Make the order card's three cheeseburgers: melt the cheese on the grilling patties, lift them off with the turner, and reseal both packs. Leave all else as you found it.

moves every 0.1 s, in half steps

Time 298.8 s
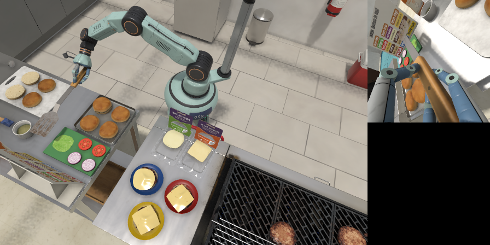C557 R368753473475557421514582555013t500471646i504507647m495506646e455670498

R435560440500506500500
R453566452
R471572469
R484564482501502502500
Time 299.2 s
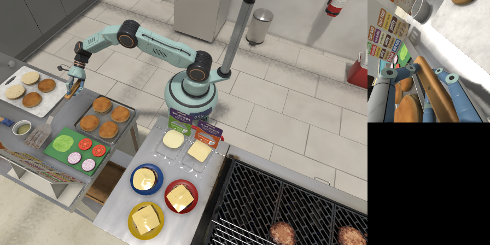C557 R359768464474557422515582555013t500471646i504507647m495506646e448685494

R491550487503502501500
R496540491504502500500
R497536492503502498500t500512496i466482469m535481468
R500526496502502496500t500504499i486494492m514493492
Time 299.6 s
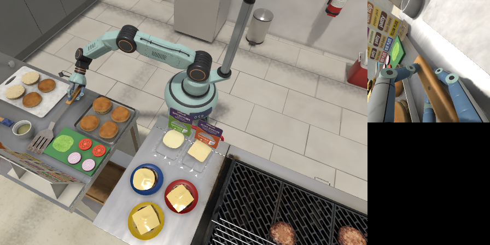C557 R358777462474559424517580557014t500471646i504507647m495506647e445691493

R500514500501504494500t500499500i501500500m499500500
R499504503504502495500t500497500i502502500m498502500
R500500500509500496500t500496500i503502499m497502499
R499500498512500497500t500485500i523512498m477512498
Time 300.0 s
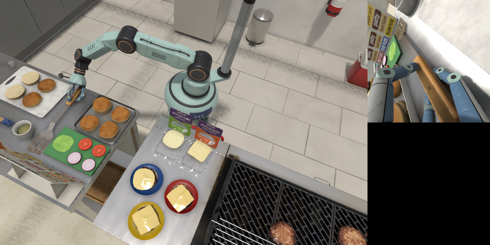C557 R358778462475563427520578560021t500466646i507508647m492508647e445692492

R498498497514500496500t500484501i528513498m473513498
R500498496516502495500i530513497m471514497
R500500496517500494500t500500501i523511498m478511498
R498500494519500493500t500508500i516509499m485509499
